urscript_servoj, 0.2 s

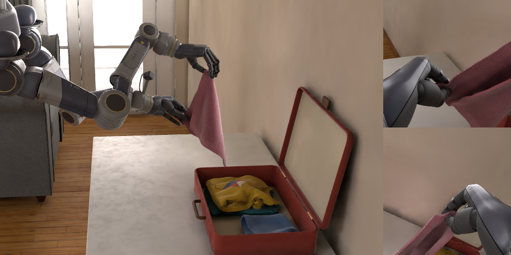R joints -2 72 -49 74 0 -82 52, 679 12 341, 49 -5 -87, 87 -7 50, 0, tips 7 47 121, 18 56 125, 4 62 128, -12 53 122, -27 53 109. L joints 7 34 -54 91 -34 -82 136, 614 56 182, 81 -32 -49, -37 -93 -1, 0, tips 11 -46 121, 18 -56 125, 3 -58 126, -12 -50 121, -28 -52 109. Torso joints 550. Base. Camera 366 -1838 858, 13 93 -35, 99 -13 2
servoj([-0.0397, 1.2565, -0.8633, 1.2875, -0.0046, -1.4331, 0.9016]) # right
rq_move(255) # right
set_thumb([0.007, 0.047, 0.121]) # right
set_index([0.018, 0.056, 0.125]) # right
set_middle([0.004, 0.062, 0.128]) # right
set_ring([-0.012, 0.053, 0.122]) # right
set_little([-0.027, 0.053, 0.109]) # right
servoj([0.1229, 0.5864, -0.9486, 1.5847, -0.5943, -1.4229, 2.3716]) # left
rq_move(255) # left
set_thumb([0.011, -0.046, 0.121]) # left
set_index([0.018, -0.056, 0.125]) # left
set_middle([0.003, -0.058, 0.126]) # left
set_ring([-0.012, -0.050, 0.121]) # left
set_little([-0.028, -0.052, 0.109]) # left
set_torso([0.550])
set_base([0.000, 0.000, 0.0000])

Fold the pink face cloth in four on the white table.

servoj([-0.0316, 1.2455, -0.8641, 1.3122, -0.0015, -1.4383, 0.8957]) # right
set_thumb([0.020, 0.074, 0.106]) # right
set_index([0.020, 0.036, 0.116]) # right
set_middle([0.005, 0.046, 0.120]) # right
set_ring([-0.012, 0.051, 0.122]) # right
servoj([0.2156, 0.5773, -0.9855, 1.6432, -0.5283, -1.3730, 2.2498]) # left
set_thumb([0.019, -0.074, 0.106]) # left
set_index([0.020, -0.036, 0.116]) # left
set_middle([0.005, -0.047, 0.121]) # left
set_base([0.000, 0.000, 0.0001])
